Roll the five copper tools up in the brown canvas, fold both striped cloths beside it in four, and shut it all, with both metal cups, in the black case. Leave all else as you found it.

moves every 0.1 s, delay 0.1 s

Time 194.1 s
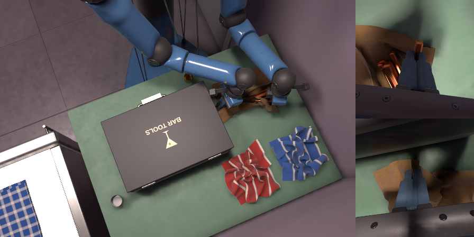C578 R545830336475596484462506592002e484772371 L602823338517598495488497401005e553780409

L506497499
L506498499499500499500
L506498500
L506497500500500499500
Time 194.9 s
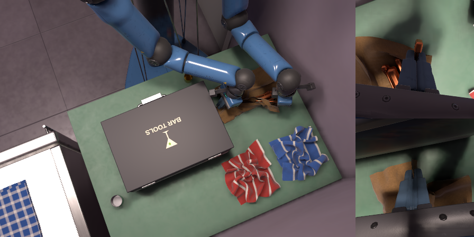C578 R545831336475596484462505592002e484772371 L607821337519598494488496401005e555780408

hold
hold
hold
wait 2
R503492499501500498500
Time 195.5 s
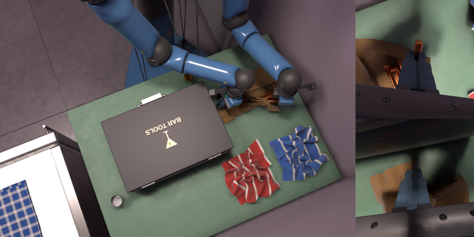C578 R545831336475596484462505592002e484772371 L608820337520598494488496401005e555780408

R506485499503500496500
R507483498504500496500 L500499500
R507483498504500496500
R507483498503500496500
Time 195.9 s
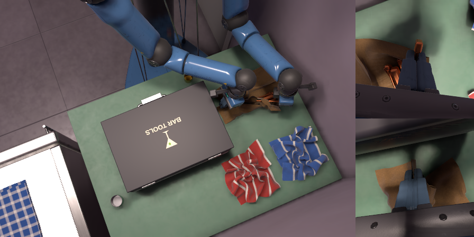C578 R548824336481598489462503592002e484771370 L608820337520598494488496401005e555780408

R508484498503500496500
R509488494503500496500
R510493490502500497500
R511496488502500497500
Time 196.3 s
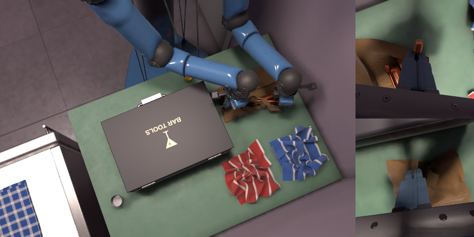C578 R552819333486599493462501592002e486770367 L608820337520598494488496401005e555780408

R511496488502500497500
R511495487502500497500
R511495488501500497500
R511496488501500497500
